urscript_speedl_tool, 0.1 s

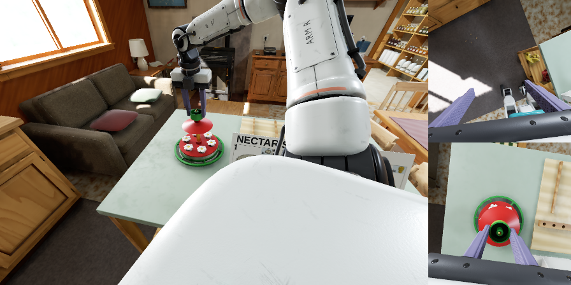R -71 326 574, 3 99 11, 98 -1 -22, 50. L -431 117 -56, 0 100 0, 47 0 88, 128. Base. Head -62 40. Camera 525, 0 64 77, 100 0 0

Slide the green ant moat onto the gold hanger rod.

speedl(in_tool([0.000, 0.000, 0.005, 0.00, 0.00, 0.00]), a=5) # right
rq_move(175) # right
speedl(in_tool([0.000, 0.000, 0.000, 0.00, 0.00, 0.00]), a=5) # left
rq_move(0) # left
set_base([0.000, 0.000, 0.00])
set_head([0.00, 0.00])
